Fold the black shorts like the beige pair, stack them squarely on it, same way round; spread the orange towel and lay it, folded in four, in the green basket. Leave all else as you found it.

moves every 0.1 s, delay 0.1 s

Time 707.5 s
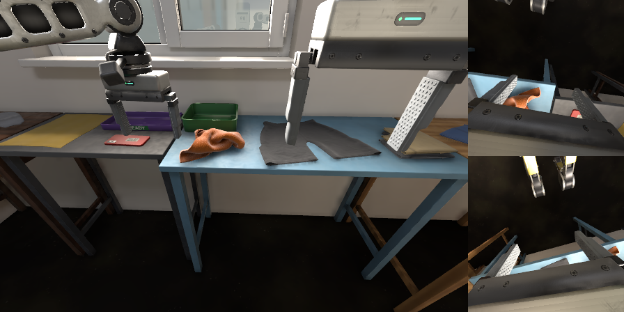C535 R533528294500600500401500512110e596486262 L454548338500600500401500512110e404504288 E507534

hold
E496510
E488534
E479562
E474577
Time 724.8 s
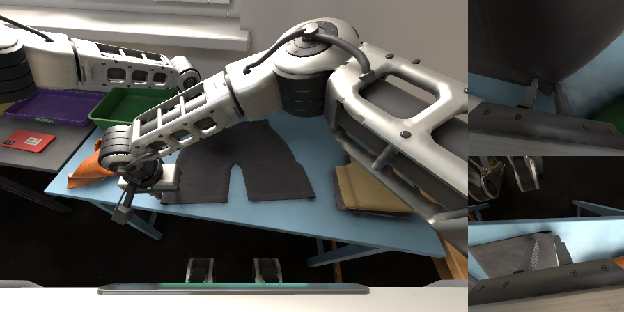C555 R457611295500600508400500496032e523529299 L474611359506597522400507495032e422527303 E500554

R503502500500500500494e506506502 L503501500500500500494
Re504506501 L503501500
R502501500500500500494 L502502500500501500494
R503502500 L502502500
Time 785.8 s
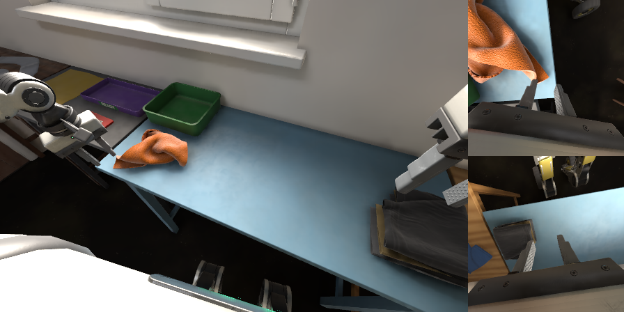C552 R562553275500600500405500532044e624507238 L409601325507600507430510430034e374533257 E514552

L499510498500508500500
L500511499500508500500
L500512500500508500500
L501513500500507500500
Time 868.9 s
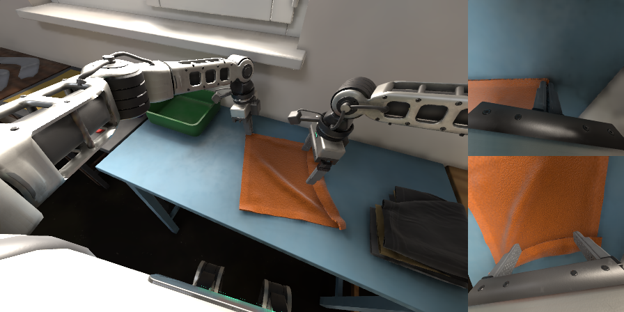C552 R552604322495600501513499599104e604528274 L513610361519598492538500592002e451542318 E514552

R498515504
R502513501500500498500
R503508500
hold
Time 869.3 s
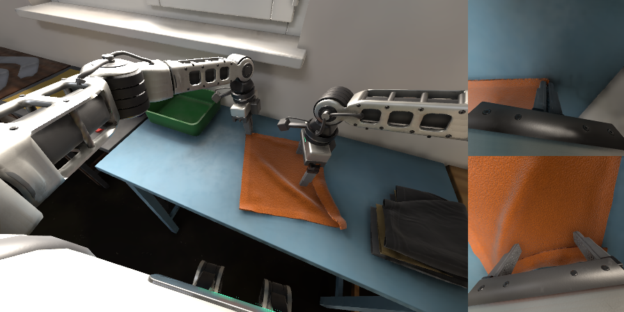C552 R550611324500600500513500599104e600531278 L513609361519598492538500592002e450542318 E514552

R504500499
R508500497
R512500495
R512500495
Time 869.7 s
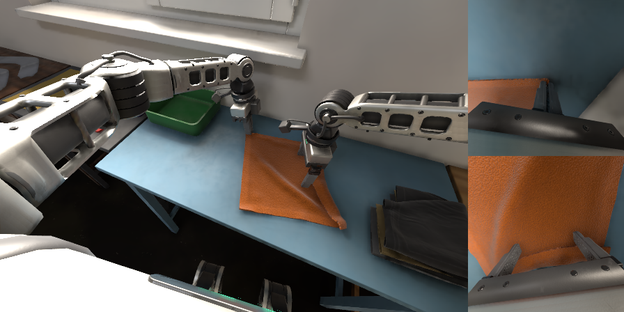C552 R552611324500600500513500599104e601531277 L513609361519598492538500592002e451542318 E514552

R513500494
R514500494
R515500494
R516500494
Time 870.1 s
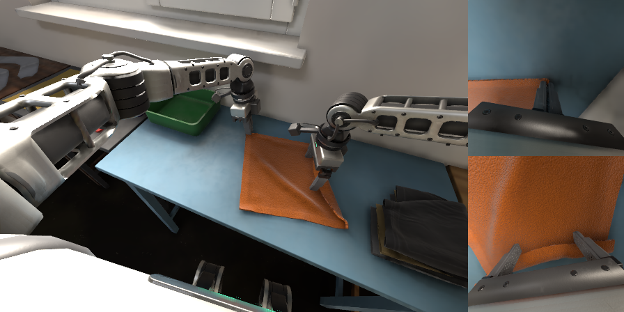C552 R558611321500600500513500599104e605530273 L513609361519598492538500592002e451542318 E514552

R516500493
R517500493
R518500493
R518500493
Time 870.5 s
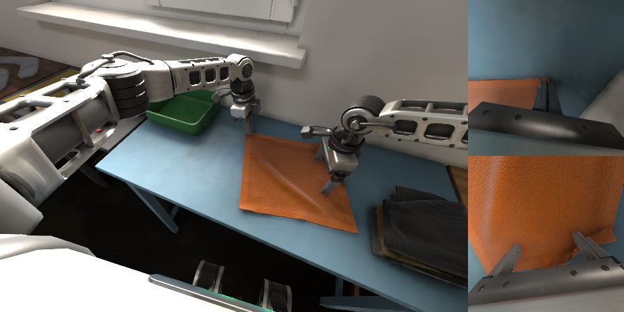C552 R565611318500600500513500599104e610530269 L513609361519598492538500592002e450542318 E514552

R518500492
R517500493
R512500495
hold
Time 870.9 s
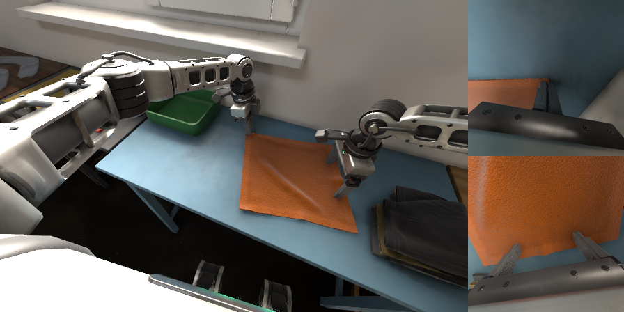C552 R572611315500600500513500599104e615530263 L513609361519598492538500592002e450542318 E514552

hold
hold
L500500500500500500538
hold
